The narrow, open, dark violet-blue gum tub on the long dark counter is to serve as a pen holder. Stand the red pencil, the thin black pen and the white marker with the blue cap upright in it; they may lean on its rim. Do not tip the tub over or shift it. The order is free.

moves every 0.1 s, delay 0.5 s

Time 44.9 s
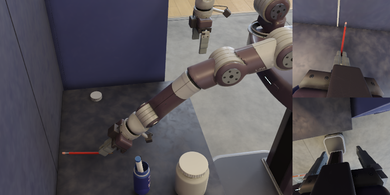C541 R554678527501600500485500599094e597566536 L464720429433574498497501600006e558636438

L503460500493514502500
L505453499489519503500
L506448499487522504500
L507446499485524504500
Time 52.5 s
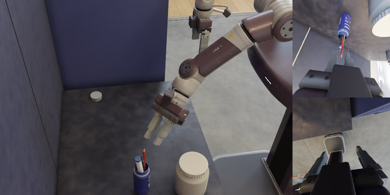C541 R554678527501600500485500599094e597566536 L506683412449570450572503431042e591604444

L505491504e502490501
Le500497500
hold
hold
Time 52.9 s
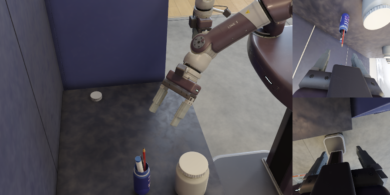C541 R554678527501600500485500599094e597566536 L514667419449570450572503431071e601591447

hold
hold
hold
hold
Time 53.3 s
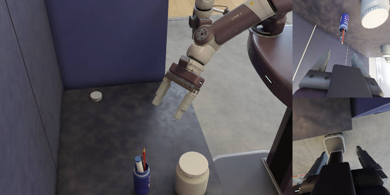C541 R554678528501600500485500599094e597566536 L515664421450570450572502431071e603586448

hold
hold
hold
hold
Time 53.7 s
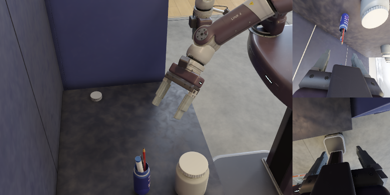C541 R554678528501600500485500599094e597566536 L515664421450571450572502431071e603586448

hold
hold
hold
hold
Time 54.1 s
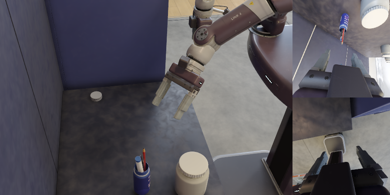C541 R554678528501600500485500599094e597566536 L515664421450571450572502431071e603586448

hold
hold
hold
hold
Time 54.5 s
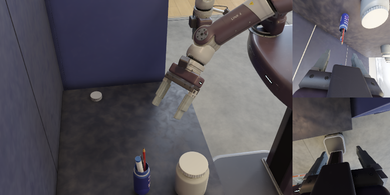C541 R554678528501600500485500599094e597566536 L515664421450571450572502431071e603586448

hold
hold
hold
hold
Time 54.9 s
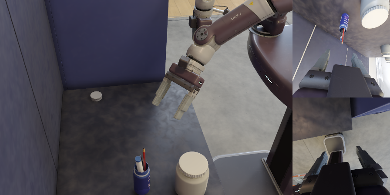C541 R554678528501600500485500599094e597566536 L515664421450571450572502431071e603586448

done
